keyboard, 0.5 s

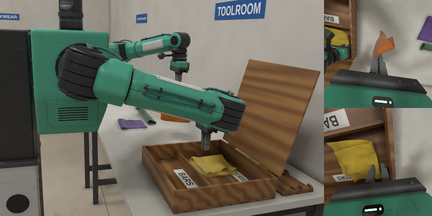R 198 461 1214, 2 100 -3, -31 4 95, 17. L 82 248 1392, 0 100 0, -30 0 95, 3. Base. Camera 1378, 1 24 97, 100 -4 0

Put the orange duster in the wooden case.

R> d4 r54 s13 i2 j1
